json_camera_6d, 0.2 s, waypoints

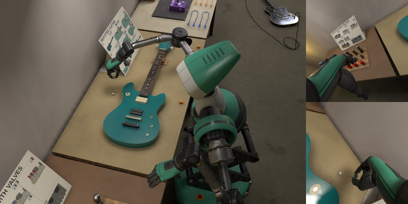R -238 -155 1880, 3 66 75, -99 12 -7, 4, tips 15 33 124, 16 60 126, 6 45 63, -10 42 56, -22 41 52. L 49 312 1263, 3 68 74, 100 -7 2, 96, tips 15 12 123, 21 -106 124, 4 -106 125, -13 -107 122, -28 -104 102. Base. Camera 1400, -3 -68 -74
{"right": {"position": [-0.238, -0.155, 1.880], "rotation": [0.139, 0.739, -0.659, -0.990, 0.123, -0.070], "gripper": 0.004, "thumb": [0.015, 0.033, 0.124], "index": [0.016, 0.060, 0.126], "middle": [0.006, 0.045, 0.063], "ring": [-0.010, 0.042, 0.056], "little": [-0.022, 0.041, 0.052]}, "left": {"position": [0.049, 0.312, 1.263], "rotation": [-0.062, -0.734, 0.677, 0.998, -0.065, 0.021], "gripper": 0.096, "thumb": [0.015, 0.012, 0.123], "index": [0.021, -0.106, 0.124], "middle": [0.004, -0.106, 0.125], "ring": [-0.013, -0.107, 0.122], "little": [-0.028, -0.104, 0.102]}, "base": [0.000, 0.000, 0.000]}

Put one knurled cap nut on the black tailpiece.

{"right": {"position": [-0.217, -0.127, 1.844], "rotation": [0.499, 0.639, -0.585, -0.866, 0.392, -0.311], "gripper": 0.000, "thumb": [0.016, 0.042, 0.121], "index": [0.017, 0.051, 0.123], "middle": [0.006, 0.045, 0.063], "ring": [-0.010, 0.044, 0.056], "little": [-0.022, 0.042, 0.051]}, "left": {"position": [0.049, 0.312, 1.263], "rotation": [-0.063, -0.734, 0.676, 0.998, -0.065, 0.021], "gripper": 0.096, "thumb": [0.015, 0.012, 0.123], "index": [0.021, -0.106, 0.124], "middle": [0.004, -0.106, 0.125], "ring": [-0.013, -0.107, 0.122], "little": [-0.028, -0.104, 0.102]}, "base": [0.000, 0.000, 0.000]}
